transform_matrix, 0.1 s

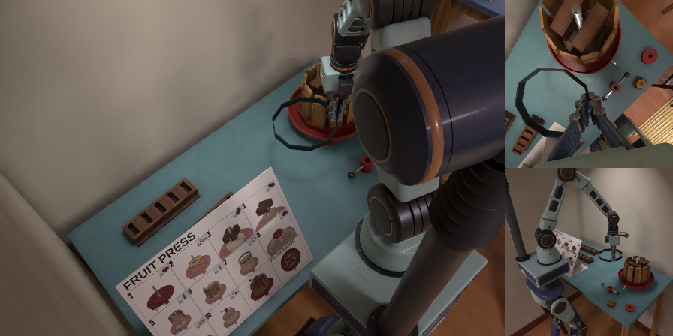R 376 -214 986, 3 0 -100, -58 -81 -1, 3. Base. Camera -132 437 1919, 47 -33 -82, -66 -75 -7
matrix: 0.813 -0.582 0.027 0.376 -0.582 -0.813 -0.003 -0.214 0.024 -0.013 -1.000 0.986; gripper: 0.003
base: 0.000 0.000 0.000

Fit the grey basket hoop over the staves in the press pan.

matrix: 0.572 -0.820 0.033 0.389 -0.820 -0.572 0.003 -0.258 0.017 -0.029 -0.999 1.024; gripper: 0.000
